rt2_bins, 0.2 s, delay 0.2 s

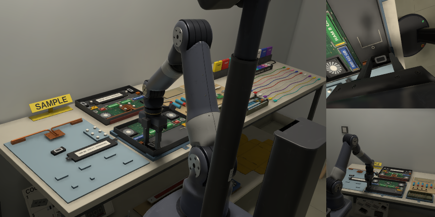R 433 -146 50, -9 0 -100, -100 0 9, 51. Base. Camera -409 768 809, 59 -67 -44, -71 -70 10

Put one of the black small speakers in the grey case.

0 128 128 128 128 128 128 102 128 128 128
